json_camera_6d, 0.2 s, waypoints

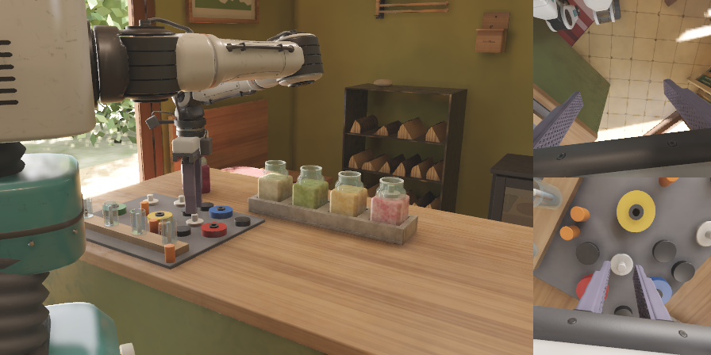R -168 64 1205, 0 96 27, 15 -27 95, 36. L -668 -80 849, 0 96 27, -94 9 -33, 128. Base. Camera 439, 0 -96 -27
{"right": {"position": [-0.168, 0.064, 1.205], "rotation": [-0.989, -0.039, 0.145, 0.150, -0.269, 0.951], "gripper": 0.036}, "left": {"position": [-0.668, -0.080, 0.849], "rotation": [0.343, 0.252, -0.905, -0.939, 0.092, -0.330], "gripper": 0.128}, "base": [0.000, 0.000, 0.000]}

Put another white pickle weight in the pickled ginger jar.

{"right": {"position": [-0.168, 0.077, 1.208], "rotation": [-0.989, -0.039, 0.145, 0.150, -0.269, 0.951], "gripper": 0.036}, "left": {"position": [-0.668, -0.080, 0.849], "rotation": [0.343, 0.252, -0.905, -0.939, 0.092, -0.330], "gripper": 0.128}, "base": [0.000, 0.000, 0.000]}
